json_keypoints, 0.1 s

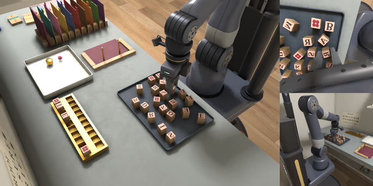R 304 43 832, 0 0 -100, -92 -39 0, 26. Base. Camera 706 423 1390, -39 -55 -74, -82 58 0
{"arm": {"points": [304.5, 43.2, 951.9, 325.6, 52.0, 831.9, 283.1, 34.1, 831.9]}, "base": [0.0, 0.0, 0.000]}

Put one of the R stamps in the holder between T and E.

{"arm": {"points": [304.4, 42.7, 948.1, 325.7, 51.5, 828.1, 283.2, 33.7, 828.1]}}
